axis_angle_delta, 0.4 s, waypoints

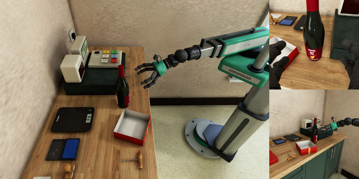R 395 723 198, 46 77 -44, 85 -52 0, 108, tips 18 -62 147, 18 62 147, -18 62 147, -18 -62 147. Camera -72 1272 811, 49 -52 -70, -72 -69 1

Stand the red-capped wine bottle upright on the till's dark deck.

position: 0.0 0.0 -7.2; rotation: 0.85 -0.52 -0.01 1.0; gripper: 10.9; thumb: 0.0 0.0 0.0; index: 0.0 0.1 -0.1; middle: 0.0 0.0 0.0; ring: 0.0 0.0 0.1
